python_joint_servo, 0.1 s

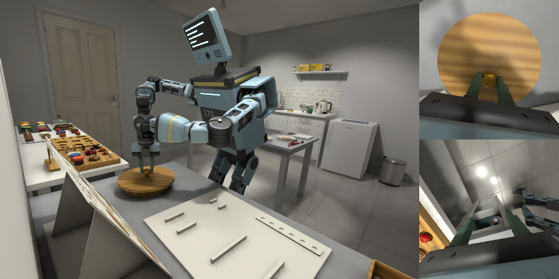R joints 128 57 -123 119 -89 70 149, 412 -282 938, -1 0 -100, -100 -1 1, 70. L joints 86 18 -73 77 66 -94 119, 544 90 879, 0 0 -100, -90 44 0, 31. Torso joints 462. Base. Camera 842 880 1237, -61 -75 -25, -78 62 5
right.servo_j([2.237, 0.987, -2.147, 2.085, -1.554, 1.228, 2.607])
right.gripper.move(0.070)
left.servo_j([1.500, 0.308, -1.268, 1.342, 1.151, -1.640, 2.070])
left.gripper.move(0.031)
torso.move(0.462)
base.move(0.000, 0.000, 0.000)

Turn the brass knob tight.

right.servo_j([2.241, 0.989, -2.145, 2.086, -1.552, 1.231, 2.607])
left.servo_j([1.543, 0.317, -1.329, 1.341, 1.201, -1.604, 1.571])
left.gripper.move(0.025)
torso.move(0.461)
